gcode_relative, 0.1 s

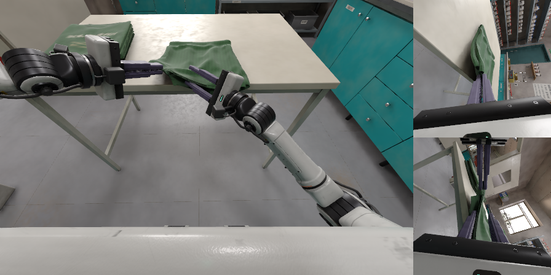R 582 47 843, 73 68 -3, 35 -35 87, 36. L 572 148 875, 70 -61 -38, 28 -25 93, 4. Base. Head 0 55. Camera 142 0 1124, 57 0 -82, 0 -100 0

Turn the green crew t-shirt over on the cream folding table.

T1 G91 G1 X2.2 Y1.0 Z-0.4
T2 G91 G1 X0.0 Y0.0 Z0.0 A0.0 B0.0 C0.0 S0.0
